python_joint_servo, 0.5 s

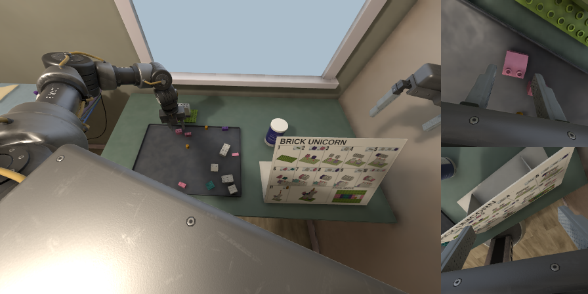R joints 130 30 -127 96 -72 33 150, 543 -287 387, 0 0 -100, 0 -100 0, 110. L joints 75 52 -100 87 -68 -8 -20, 500 428 49, 0 1 -100, 59 -81 -1, 47. Torso joints 762. Head 23 58. Camera 113 27 693, 48 20 -85, 39 -92 0
right.servo_j([2.276, 0.520, -2.213, 1.681, -1.259, 0.568, 2.624])
right.gripper.move(0.110)
left.servo_j([1.307, 0.907, -1.740, 1.511, -1.188, -0.143, -0.351])
left.gripper.move(0.047)
torso.move(0.762)
head.move(0.400, 1.019)

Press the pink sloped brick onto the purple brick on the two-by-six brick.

right.servo_j([2.276, 0.520, -2.213, 1.681, -1.259, 0.567, 2.624])
left.servo_j([1.256, 0.882, -1.749, 1.452, -1.131, -0.153, -0.391])
